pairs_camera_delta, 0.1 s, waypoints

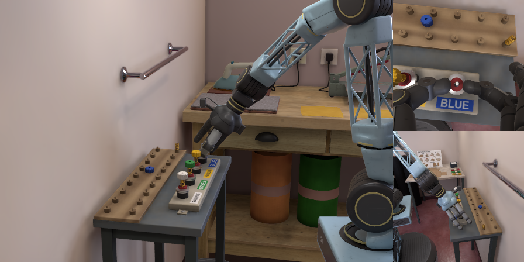R 17 67 1746, -56 77 31, 14 -28 95, 17, tips 0 -24 159, 30 95 176, 0 17 161, -30 95 176. Camera 607, 0 -96 -28

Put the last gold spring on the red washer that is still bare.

position x=+0 y=-4 z=-1 rotation rx=+0.0 ry=-0.2 rz=+0.0 grip=+8 thumb thumb_x=+0 thumb_y=-2 thumb_z=+0 index index_x=+0 index_y=+16 index_z=-8 middle middle_x=+0 middle_y=+6 middle_z=+0 ring ring_x=+0 ring_y=+16 ring_z=-9
